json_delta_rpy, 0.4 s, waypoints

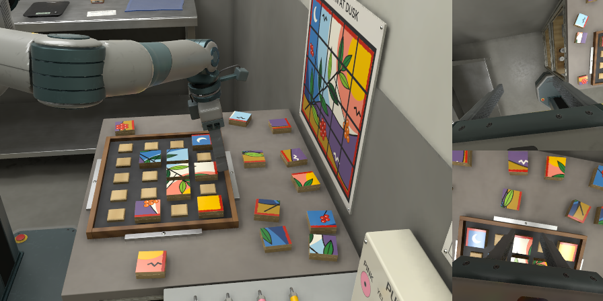R 644 -252 63, 17 1 -99, 2 -100 -1, 64. L 527 342 312, 0 0 -100, 0 -100 0, 128. Base. Camera 568 -1169 673, 8 84 -54, 100 -10 0

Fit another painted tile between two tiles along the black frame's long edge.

{"right": {"position": {"x": 161.3, "y": -39.2, "z": -5.0}, "rotation": {"roll": -0.1, "pitch": -7.6, "yaw": 3.7}}, "left": {"position": {"x": 0.5, "y": 0.1, "z": -0.5}, "rotation": {"roll": -0.1, "pitch": 0.1, "yaw": 0.0}}}
